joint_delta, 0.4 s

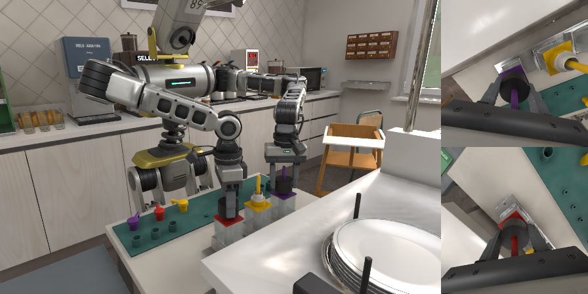R joints 98 20 -116 82 -78 69 -7, 494 -93 934, -1 0 -100, -90 44 0, 51. L joints 84 28 -95 85 86 -82 19, 490 116 933, 0 0 -100, -62 -79 0, 51. Torso joints 459. Base. Camera 977 -457 1279, -78 56 -30, 59 81 -2

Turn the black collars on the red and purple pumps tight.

R516494475501520482954496 L508500489500508507001496 T498 B500500500
